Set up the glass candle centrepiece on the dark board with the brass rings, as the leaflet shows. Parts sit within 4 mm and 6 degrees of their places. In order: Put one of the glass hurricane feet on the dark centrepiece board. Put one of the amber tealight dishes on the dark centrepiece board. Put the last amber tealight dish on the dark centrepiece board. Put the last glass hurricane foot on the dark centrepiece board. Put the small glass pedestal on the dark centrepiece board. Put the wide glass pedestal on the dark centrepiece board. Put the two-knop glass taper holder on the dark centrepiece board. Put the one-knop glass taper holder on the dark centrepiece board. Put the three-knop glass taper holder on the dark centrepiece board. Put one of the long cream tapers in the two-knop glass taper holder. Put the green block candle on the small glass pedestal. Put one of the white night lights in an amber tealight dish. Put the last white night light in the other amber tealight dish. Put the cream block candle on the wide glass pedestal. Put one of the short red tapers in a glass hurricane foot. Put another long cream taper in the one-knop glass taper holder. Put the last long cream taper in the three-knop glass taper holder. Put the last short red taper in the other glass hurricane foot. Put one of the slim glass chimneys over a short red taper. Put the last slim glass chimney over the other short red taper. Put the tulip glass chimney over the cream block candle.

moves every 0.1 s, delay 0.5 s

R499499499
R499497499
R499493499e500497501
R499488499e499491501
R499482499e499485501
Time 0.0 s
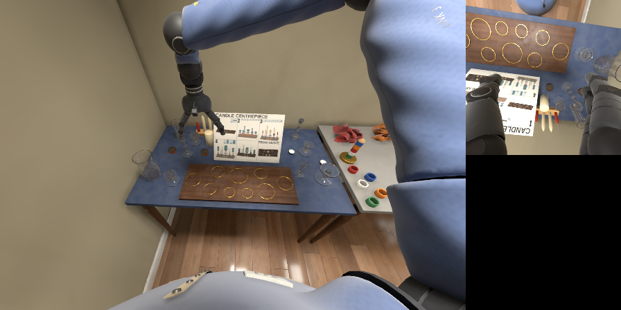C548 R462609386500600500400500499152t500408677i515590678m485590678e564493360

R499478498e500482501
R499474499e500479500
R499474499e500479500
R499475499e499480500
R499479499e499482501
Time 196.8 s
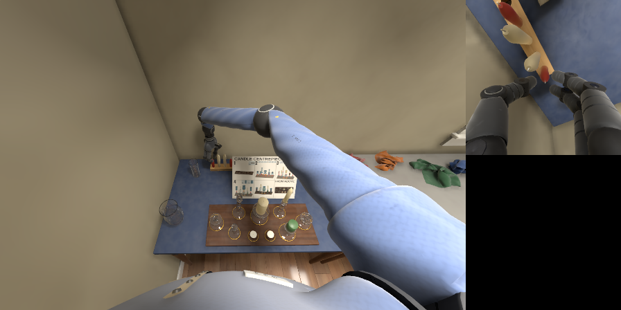C548 R459713440500600500448500415023t500477677i515523678m485522678e530584368

Rt500510496i500492497m500492497
Rt500510496i500492497
R500499498t500510496i500492497m500492497
Ri500491497
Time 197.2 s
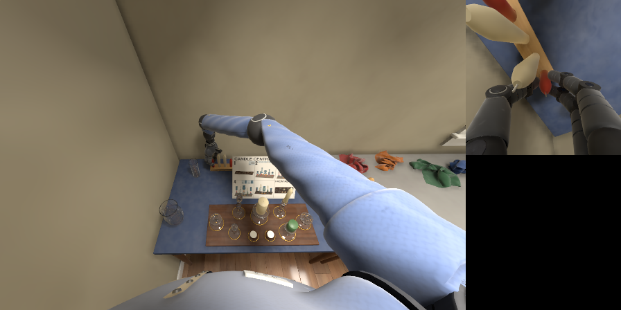C548 R459724440500600500448500415012t500482677i515517678m485516678e524592365

hold
hold
R500495498
R500491498
R500485499
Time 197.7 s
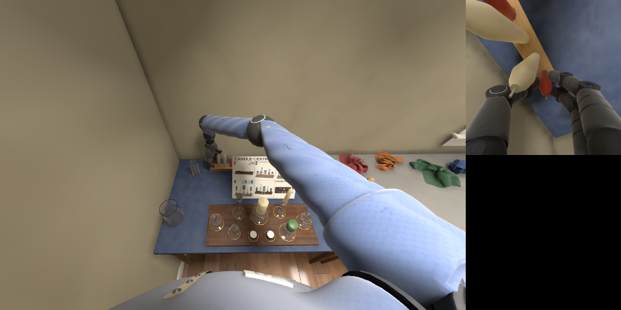C548 R459725440500600500448500415009t500484676i515516677m485515678e524593364

R499480499
R498474498
R496470495e501482506
R490466486
R483465474
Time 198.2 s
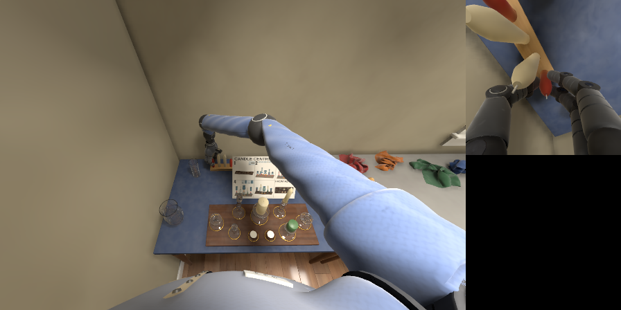C548 R459723440500600500448500415009t500484676i515516678m485515678e525592365

R484471459
R490478450
R498485445
R505489444498500500500e529498503
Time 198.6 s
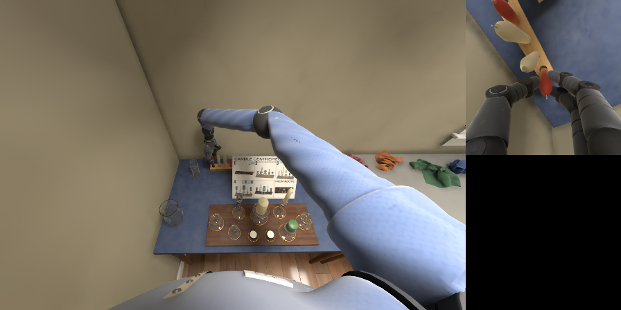C548 R458712439500600501448500415009t500484676i515516678m485515678e529585367

R510492444
R512493444e529499501
R513494445498500501500e526489502
R513495446e522487502
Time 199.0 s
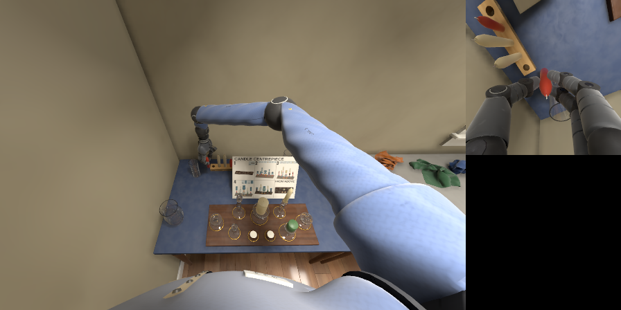C548 R452701422500600501448501415009t500484676i515516678m485515678e540578370

R513494446497500501500
R512495444
R512494444
R512495443e512492500
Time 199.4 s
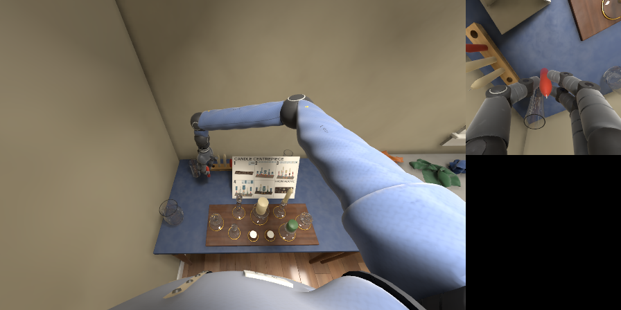C548 R456698399499600501448500415009t500484676i515516678m485515678e554577371

R511495443498499500500e506482502
R511496444e507489501
R511499444498500500500e508503499
R512500445
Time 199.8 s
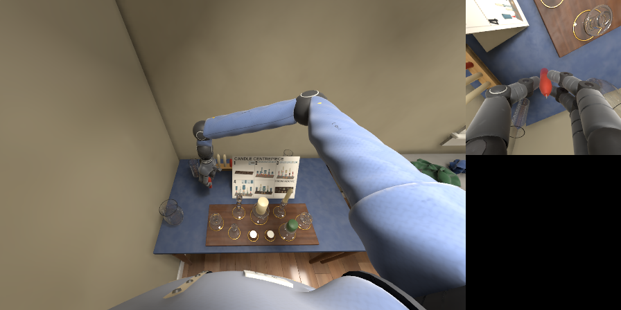C548 R462695377498600499448498415009t500484676i515516678m485515678e564573372

R510503453
R508505463
R504507476
R501507486
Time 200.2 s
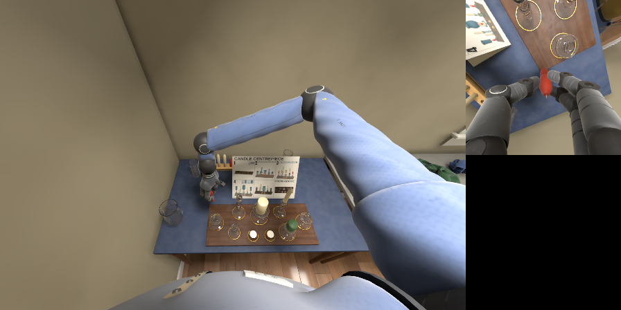C548 R467694354497600498449497414009t500484676i515516678m485515678e568569372

R500505494
R500503497
hold
hold
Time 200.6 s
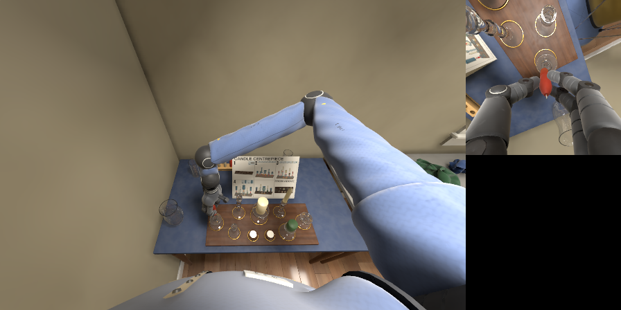C548 R471696336497600498448496415009t500484676i515516678m485515678e569573372

hold
R498501499500500499500
R498502500
R498503500501500499500
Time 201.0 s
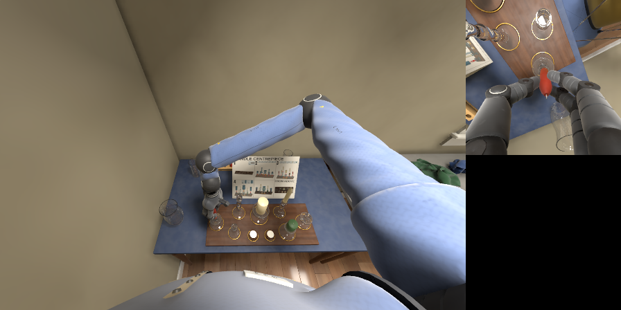C548 R472698334497600497448496415009t500484676i515516678m485515678e569576371

R499503500501500499500
R499505499501500499500
R499506499
R499509499
R499512499e500505499
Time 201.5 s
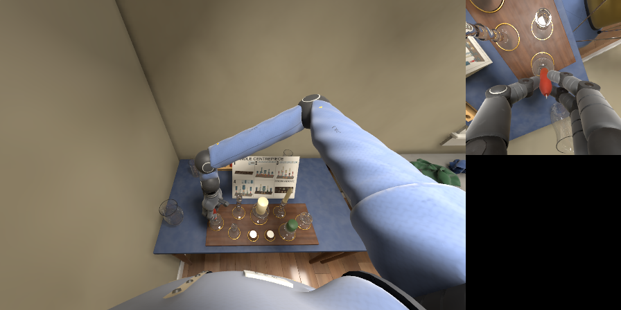C548 R471699334498600497448496414009t500484676i515516678m485515678e567576371

R499512499e500505499
R499509499e502505499
R499505499e502507498
R499502499e502504499
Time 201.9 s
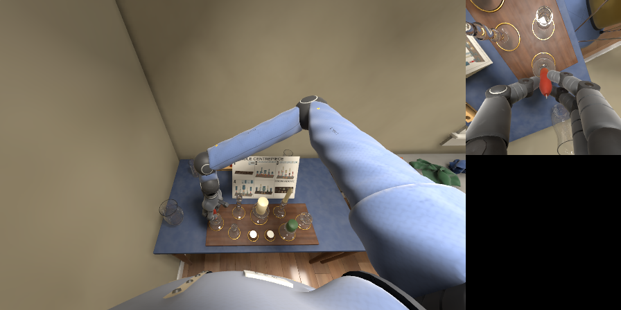C548 R471701334499600498448498414009t500484676i515516678m485515678e566578371

hold
hold
hold
hold
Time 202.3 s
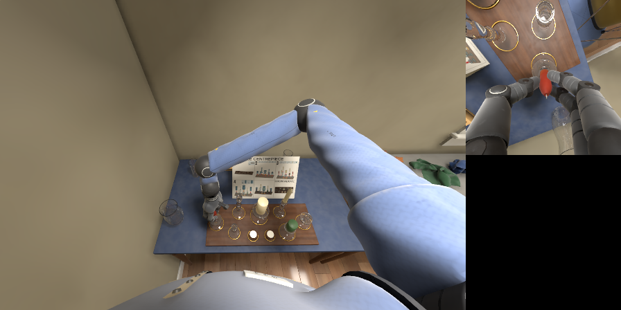C548 R471706334499600498448498414009t500484676i515516678m485515678e565580371

hold
Rt500505498i500495498m500496499
Rt500501500i500499500m500499500
Rt500498500i500502500m500502500
Rt500497500i500503500m500503500
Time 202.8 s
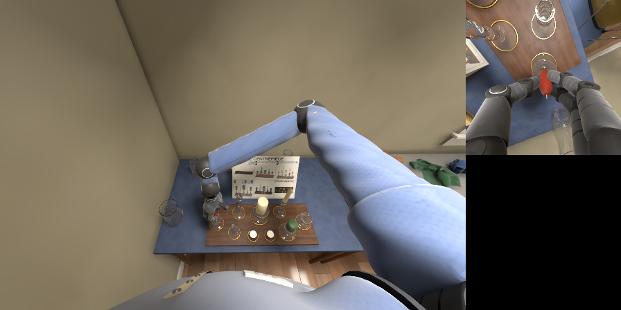C548 R471707334499600498448498414011t500483676i515517678m485515678e565581370

R499500499t500496500i500504500m500504500
Rt500492500i500508500m500509500
Rt500486500i500513500m500515500
hold
hold
Ri500503500
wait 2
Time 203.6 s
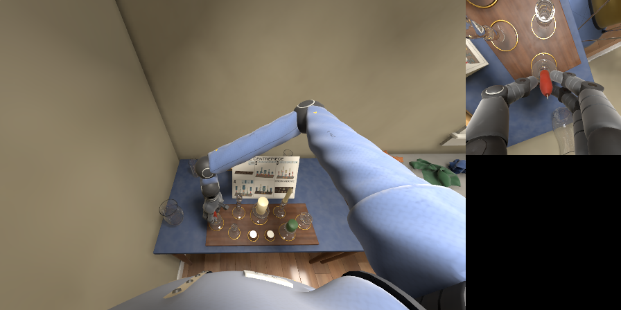C548 R471707334499600498448498414024t500476676i515523678m485522678e565581370

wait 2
R499495499
R499488499
R499479499
R499469499
R499463505
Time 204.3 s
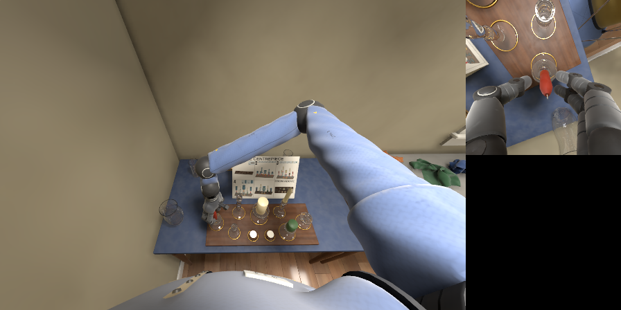C548 R471707334499600498448498414044t500466676i515532678m485533678e565581370

R499461516
R500466529e506456504
R500474542e505451503
R500482549500498499500e507463502
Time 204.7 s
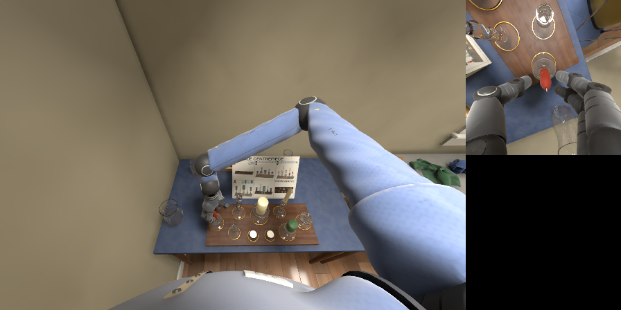C548 R471701334499600498448498415044t500466676i515532678m485533678e566578371

R500488551
R500492551500497500500
R499490553501497500500
R500495551501497500500e501490500
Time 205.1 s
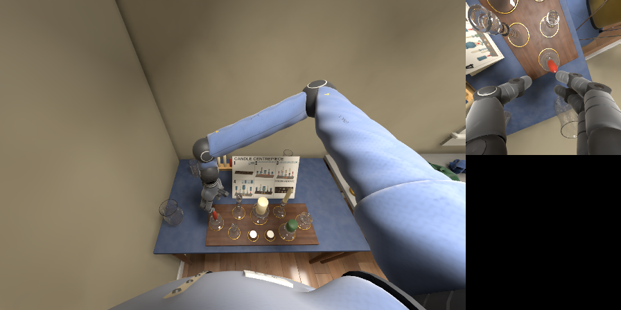C548 R471687343499600498448498414044t500466676i515532678m485533678e568565373

R499496549501497500500e499490501
R498497545502497500500e497494501
R498500537502497500500e496499501
R497501537501497500500
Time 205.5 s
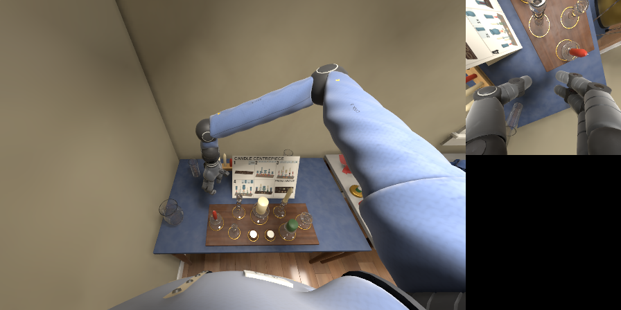C548 R472681365500600498451498413044t500466676i515532678m485533678e571553373

R497503542501497500500
R497504548502497500500
R497505550502496500500
R496506550e478504502
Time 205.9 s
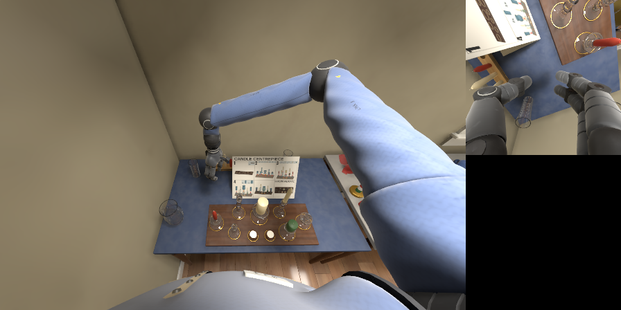C548 R472681385500600498455498411044t500466676i515532678m485533678e570551373

R496507551501497500500e474506502
R496508551e473514501
R497511550502498500500e472522501
R497512544e470519500
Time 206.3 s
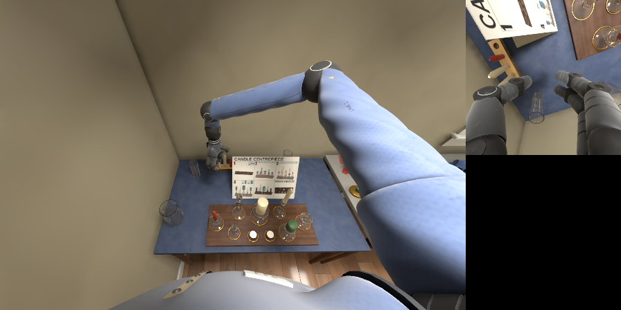C548 R471683404500600499459499409044t500466676i515532678m485533678e566551373

R498513536
R498513523
R498510512
R499507504
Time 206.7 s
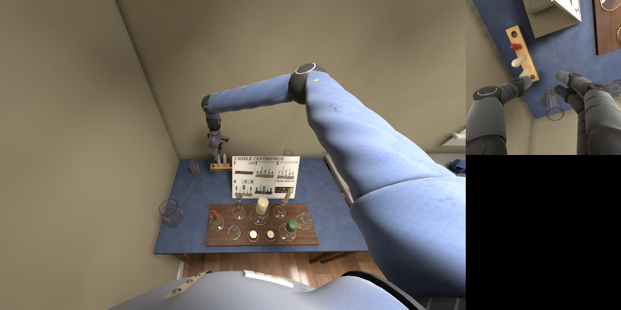C548 R470686425500600499463499407044t500466676i515532678m485533678e556553373

R499504500
hold
hold
hold
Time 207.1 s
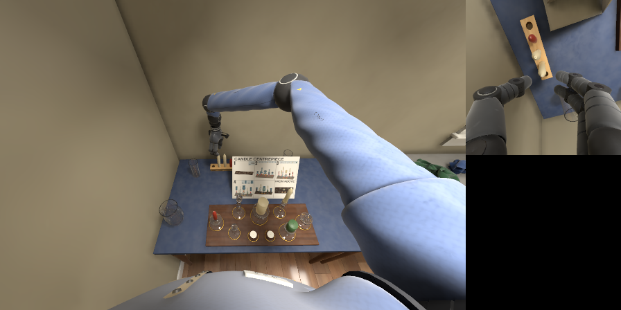C548 R470692439500600499464499407044t500466676i515532678m485533678e545560373

R499506499t500507500i500492500m500492500
R499514499500500499500t500511500i500488500m500488500
R500524499t500511500i500488500m500488500
R499528499t500511500i500488500m500488500
R500530498t500501500i500499500m500499500
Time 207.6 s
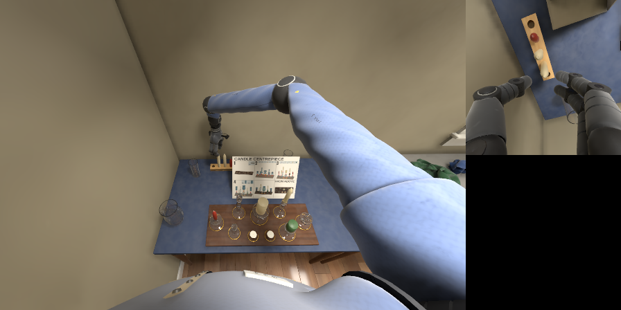C548 R470694440500600500464500407044t500466676i515532678m485533678e544562373

R499526499t500504499i500496499m500496499
R500519498t500504500i500496500m500496500
R500511499t500504500
Rt500499500i500500499m500499500
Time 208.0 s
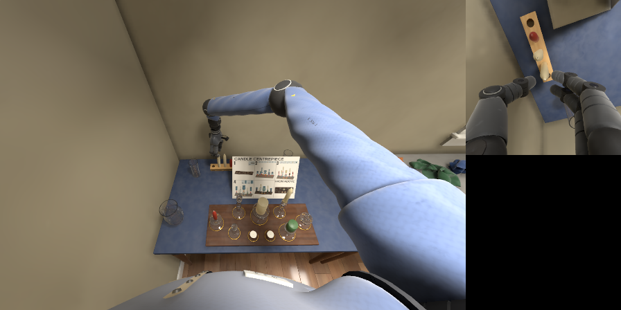C548 R470699440500600500464500407024t500476676i515522678m485523678e541566372

R499501498t500503498i500498498m500497498
Rt500508496i500495497m500494497
Rt500510496i500493498m500493497
hold
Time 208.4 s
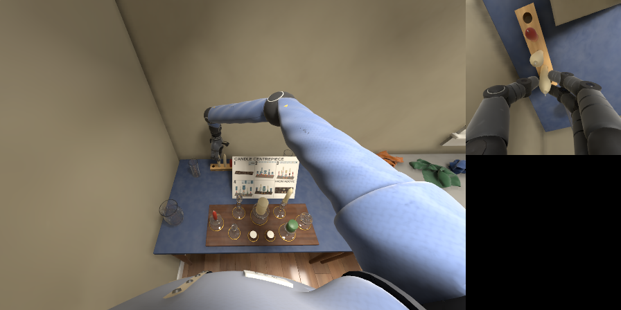C548 R470711440501600500464500407013t500481676i515517678m485517678e538574371

hold
R499494499
R499489499
R499482499
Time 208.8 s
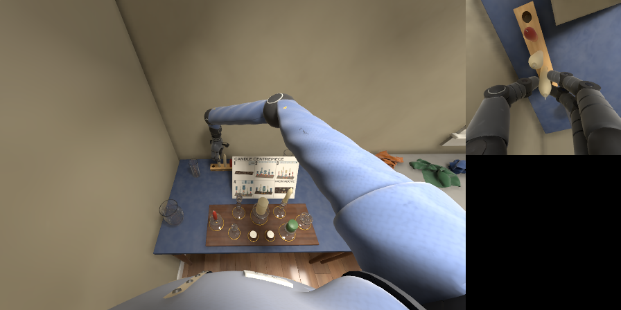C548 R470712440500600500464500407011t500482675i515516677m485515677e538575371

R499476497
R498468494
R497463487
R496465472e517475504
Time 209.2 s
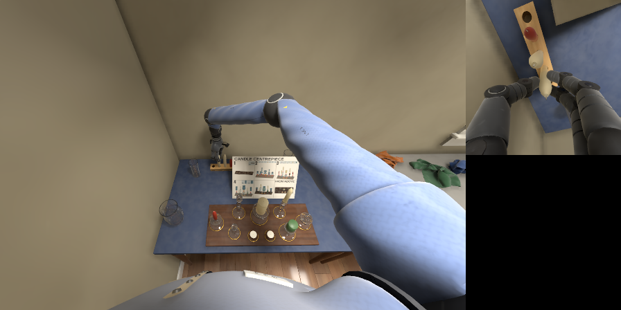C548 R470711440500600500464500407010t500483675i515515677m485515677e538575371

R496470459e522477503
R499477450e526484502
R502482448e527491501
R506486447e528491499
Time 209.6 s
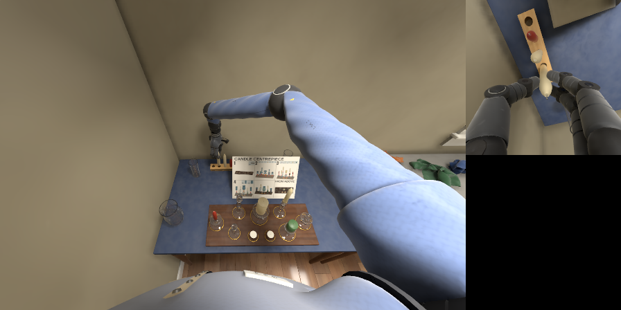C548 R469701439500600501464501407010t500483675i515515677m485515677e542568372

R509488447498500500500
R511489447
R511490447
R513490447
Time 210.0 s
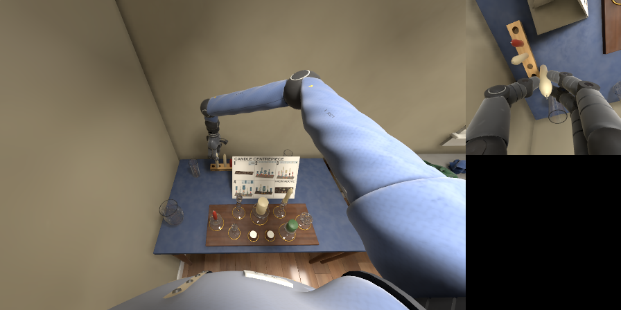C548 R469690422500600501464502407010t500483675i515515677m485515677e553558373

R514490448498500500500e523495498
R513491448
R512491447
R512492446
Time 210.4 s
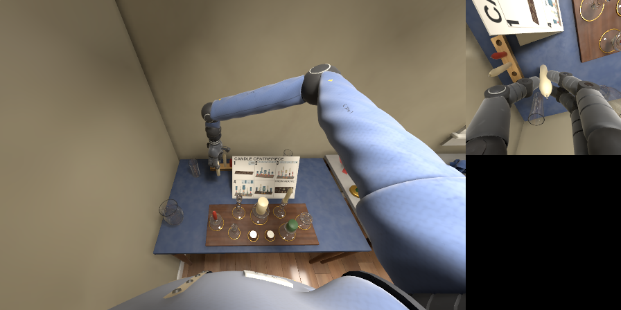C548 R473684400500600501464501407010t500483675i515515677m485515677e566553373

R512492447e515499498
R512493447e512499498
R513492447e511499498
R513493446
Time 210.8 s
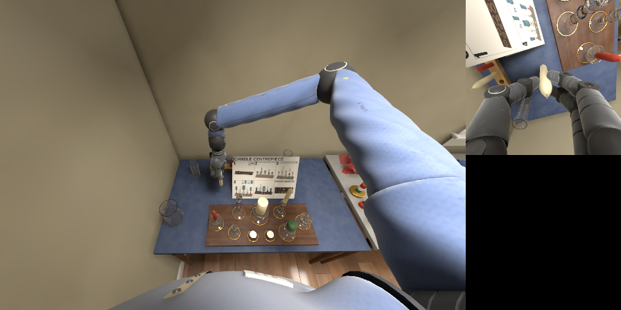C548 R478681379500600500464500407010t500483675i515515677m485515677e576552372

R512494447498500500500
R512497446e504504500
R512497449
R510500455
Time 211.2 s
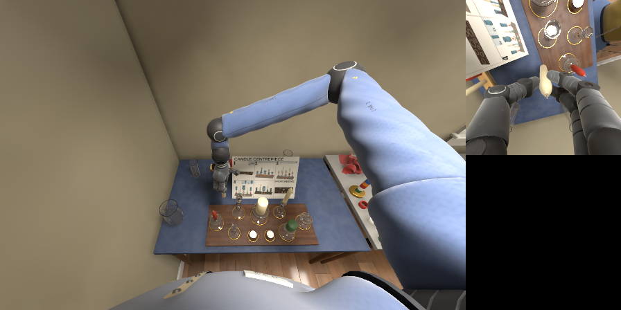C548 R484678357499600500464500407010t500483675i515515677m485515677e582551371

R507503464
R504505477
R502505488
R500504494
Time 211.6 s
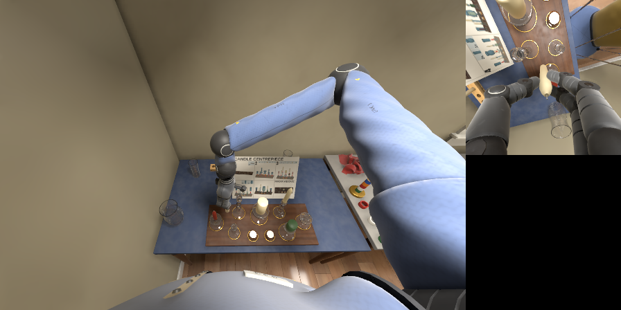C548 R489676336499600499464499407010t500483675i515515677m485515677e584552371

R500503496
R499501498
hold
hold
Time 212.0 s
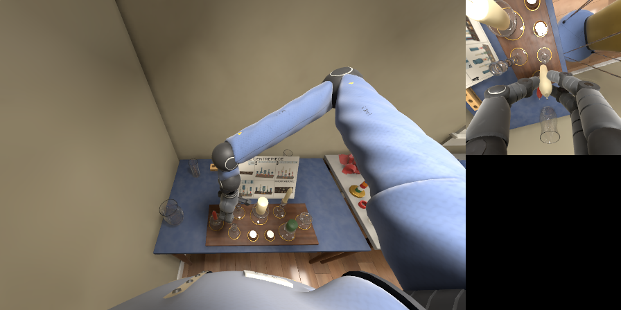C548 R492678323499600499464499407010t500483675i515515677m485515677e582555371

hold
R500501499
R502503498
R504503497
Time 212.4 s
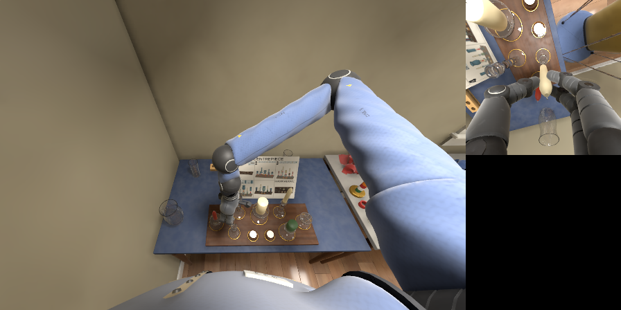C548 R493679322499600498464498407010t500483675i515515677m485515677e581557371

R506503497500500499500
R508503496
R508503496
R505503497
R502504498
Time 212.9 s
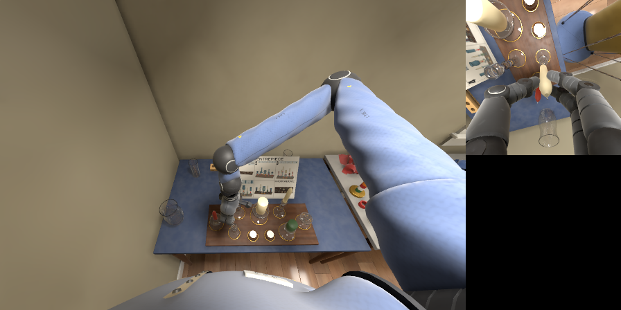C548 R493680322499600498464498407010t500483675i515515677m485515677e582557371

R500505498
R500506498
R499510499e504507499
R499512499e503508499
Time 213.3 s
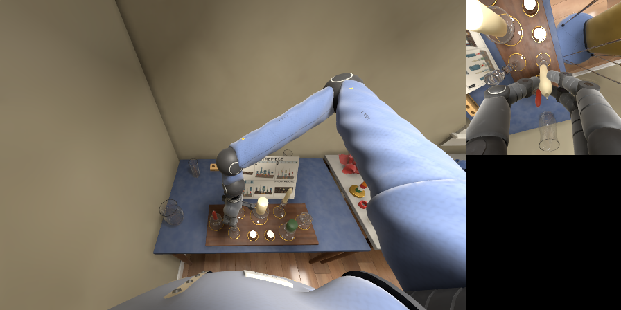C548 R497682321500600498464498407010t500483675i515515677m485515677e584559370

R499511499
R499508499
R499505499
R499503499
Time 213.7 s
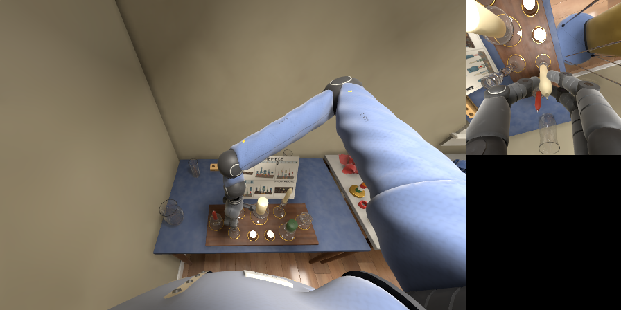C548 R497685320500600498464498407010t500483675i515515677m485515677e585561370

hold
hold
Rt500506498i500495498m500495498
Rt500502499i500498499m500498499
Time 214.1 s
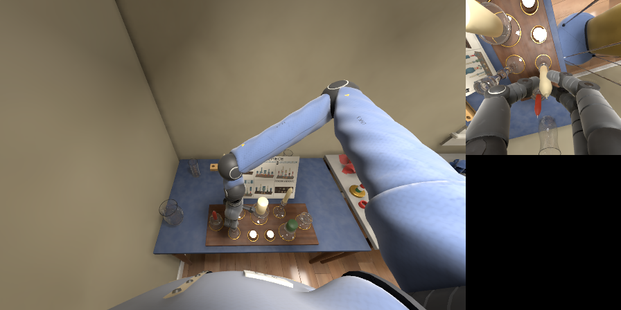C548 R497689321500600498464498407010t500483675i515515677m485515677e584564370

Rt500499500i500501500m500501500
Rt500498500i500502500m500502500
Rt500497500i500504500m500503500
Rt500496500i500504500m500504500
Rt500487500i500514500m500514500
Rt500488501i500514501m500514501
Rt500491501
Rt500496501
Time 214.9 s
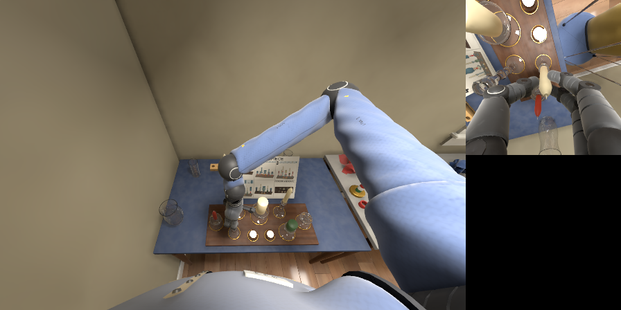C548 R497690321500600498464498407014t500481675i515517677m485517677e585565370

hold
hold
R499498499t500499500
R499492499
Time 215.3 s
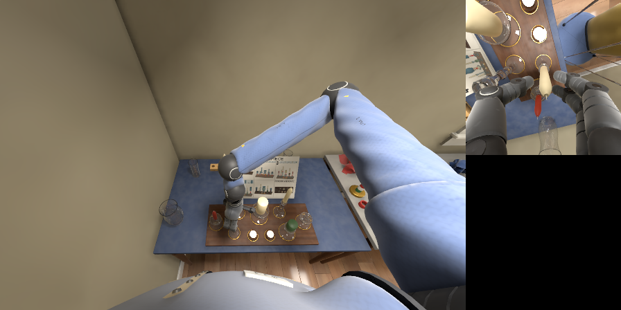C548 R497690321500600498464498407039t500469676i515530678m485530678e585565370

R499484499
R499473499
R498465501
R495460510e506465500
R491461521e507463498
R487469534e505455498
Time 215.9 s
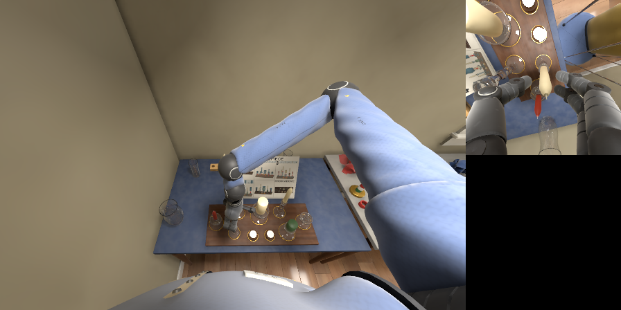C548 R497689321500600498464498407044t500466677i515533678m485532678e585564370

R484478543e499457497
R483485550e501468498
R483492550e501486498
R485495551e502494499
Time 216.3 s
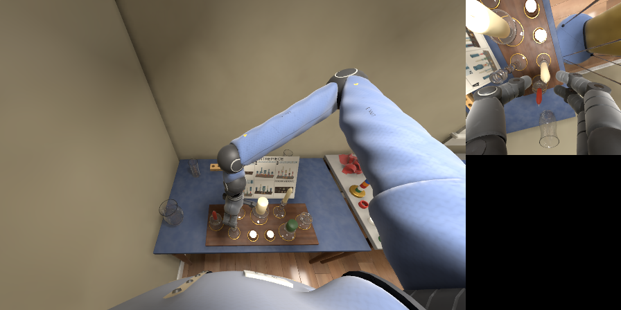C548 R497676322500600499464499407044t500466677i515533678m485532678e585553370

R487500550
R488502551
R489506551e495504502
R490509551502500500500e493503502
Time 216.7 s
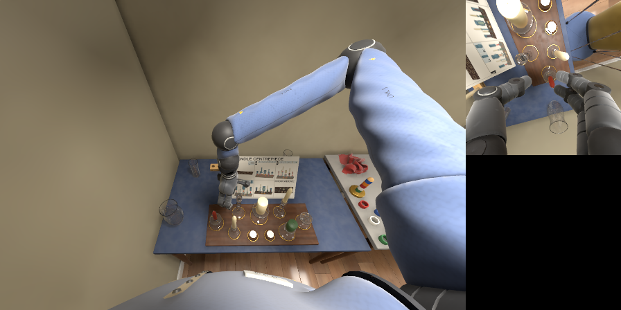C548 R491666339500600498464498407044t500466677i515533678m485532678e585537370

R492511551e491507503
R494513550e491511503
R496513551502500501500e493510502
R497516549e489513503
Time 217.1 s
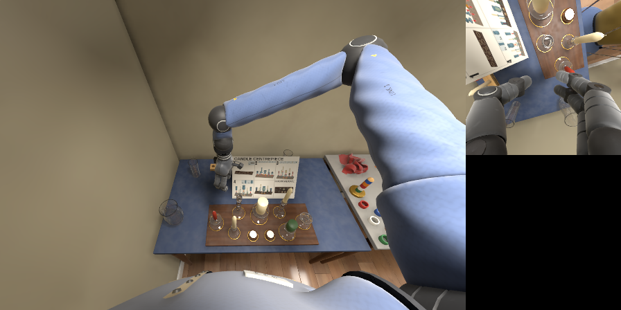C548 R486666361500600497464498407044t500466677i515533678m485532678e583536369

R497513550e489513503
R497514550502500500500e486519504
R497517549e484524503
R496515550e480517504
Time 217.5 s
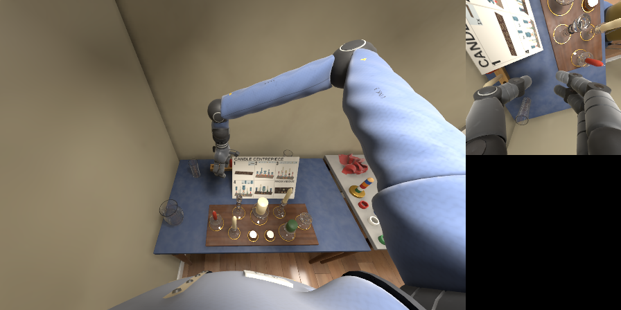C548 R483671383501600498464498407044t500466677i515533678m485532678e579538371

R497519549
R497516549502500500500
R497521546
R497519539
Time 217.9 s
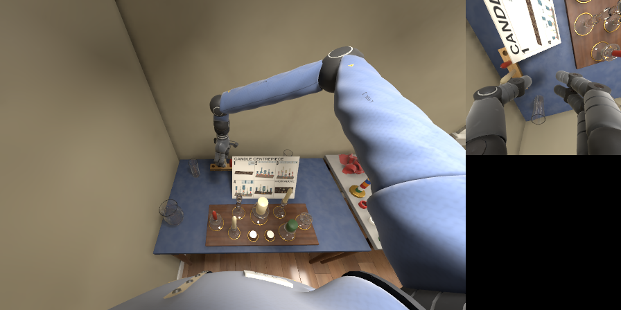C548 R482677405500600498464498407044t500466677i515533678m485532678e574544372

R497518529
R498514517
R498511507
R500506502
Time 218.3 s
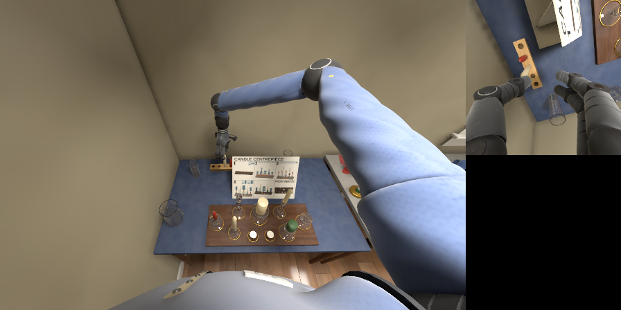C548 R482684426500600499464499407044t500466677i515533678m485532678e564551373

R499502500
R499500499
hold
hold
